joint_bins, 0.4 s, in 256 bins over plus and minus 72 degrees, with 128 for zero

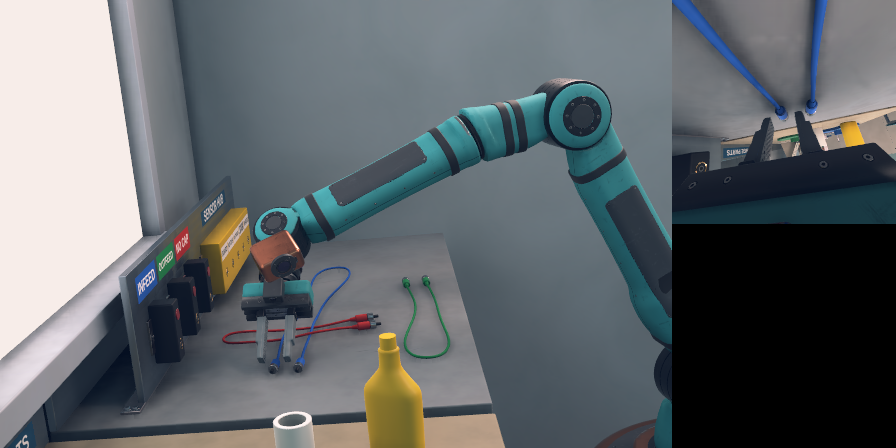R joints -28 20 91 53 65 -98, 703 531 25, -18 73 -66, -97 -24 0, 31. Camera 123 1679 507, 36 -91 -22, -93 -35 -10

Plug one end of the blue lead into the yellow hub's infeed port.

128 128 128 128 128 127 71
